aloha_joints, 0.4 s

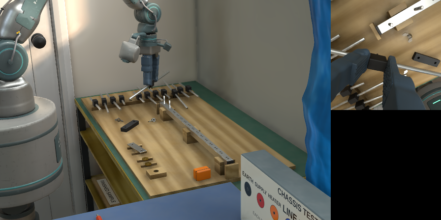R joints -19 31 107 -4 46 -120, 513 155 141, -6 -7 -100, -62 -78 9, 26. Torso joints 147. Base. Camera 177 -1748 707, 19 92 -33, 97 -22 -5
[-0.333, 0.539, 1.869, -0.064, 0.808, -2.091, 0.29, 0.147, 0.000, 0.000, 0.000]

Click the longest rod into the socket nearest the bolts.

[-0.157, 0.559, 1.831, -0.041, 0.836, -1.826, 0.20, 0.147, 0.000, 0.000, 0.000]
